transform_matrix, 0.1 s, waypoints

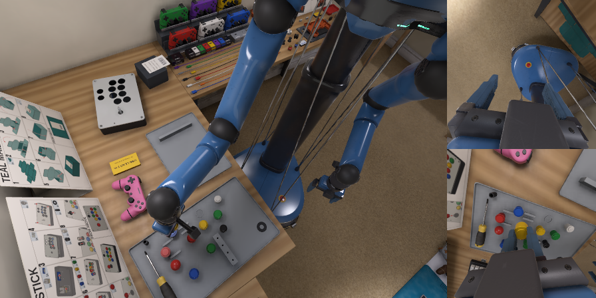R 610 -238 936, 0 0 -100, -100 -7 0, 23. L 180 217 734, 0 0 -100, 0 -100 0, 94. Base. Camera 709 -83 1734, -45 -15 -88, -45 89 8
right matrix: 0.071 -0.997 0.002 0.610 -0.997 -0.071 0.003 -0.238 -0.002 -0.003 -1.000 0.936; gripper: 0.023
left matrix: 1.000 0.000 -0.001 0.180 0.000 -1.000 -0.001 0.217 -0.001 0.001 -1.000 0.734; gripper: 0.094
base: 0.000 0.000 0.000

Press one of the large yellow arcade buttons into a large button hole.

right matrix: 0.063 -0.998 -0.005 0.606 -0.998 -0.063 0.003 -0.296 -0.003 0.005 -1.000 0.936; gripper: 0.015
left matrix: 1.000 0.000 0.000 0.180 0.000 -1.000 0.000 0.216 0.000 0.000 -1.000 0.733
